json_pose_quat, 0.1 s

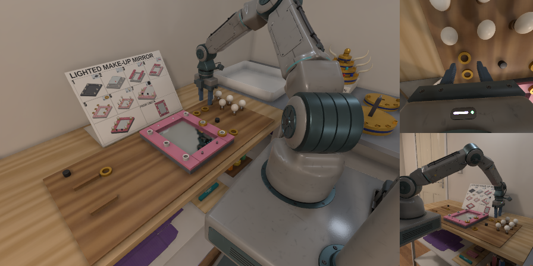R 580 -305 66, 0 0 -100, -99 14 0, 50. Base. Camera 19 410 534, 52 -62 -59, -77 -64 0
{"arm": {"position": [0.580, -0.305, 0.066], "rotation": [0.002, -0.656, 0.755, 0.002], "gripper": 0.050}, "base": [0.000, 0.000, 0.000]}

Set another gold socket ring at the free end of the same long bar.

{"arm": {"position": [0.584, -0.310, 0.051], "rotation": [0.003, -0.665, 0.747, -0.001]}}
